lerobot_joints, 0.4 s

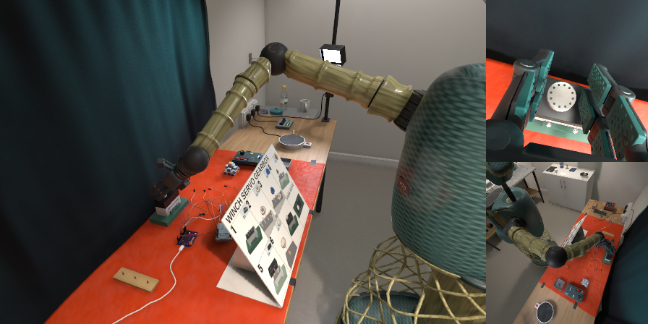R joints 111 30 48 96 51 58 105, 947 -205 122, 69 -25 -67, -34 -94 0, 40. Torso joints 577. Base. Camera 594 616 701, 5 -87 -50, -100 -3 -5
{"j1.pos": 111.0, "j2.pos": 30.2, "j3.pos": 47.9, "j4.pos": 95.5, "j5.pos": 51.0, "j6.pos": 58.1, "j7.pos": 104.9, "grip.pos": 36, "t1.pos": 577.3, "forward.pos": 0.0, "left.pos": 0.0, "turn_left.pos": 0.0}

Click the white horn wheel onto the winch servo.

{"j1.pos": 111.9, "j2.pos": 30.3, "j3.pos": 48.1, "j4.pos": 95.9, "j5.pos": 51.8, "j6.pos": 58.4, "j7.pos": 104.3, "grip.pos": 45, "t1.pos": 577.6, "forward.pos": 0.1, "left.pos": 0.0, "turn_left.pos": 0.0}
